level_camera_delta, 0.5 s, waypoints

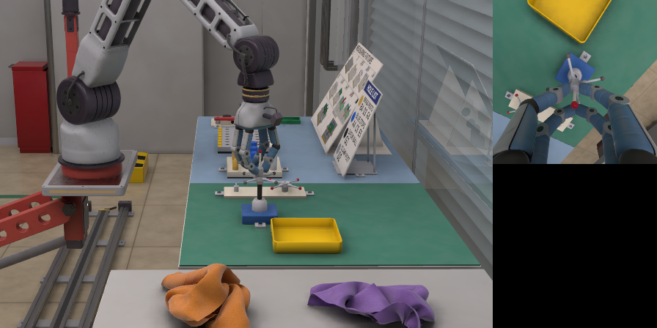R 25 533 1763, 0 100 0, -81 0 -58, 9, tips 19 -13 146, 18 13 146, -18 6 144, -18 -5 144. Camera 1534, 0 29 96, 100 -1 0

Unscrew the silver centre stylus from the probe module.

R493500481500362501491t500513494i500481491m500488494r500513493
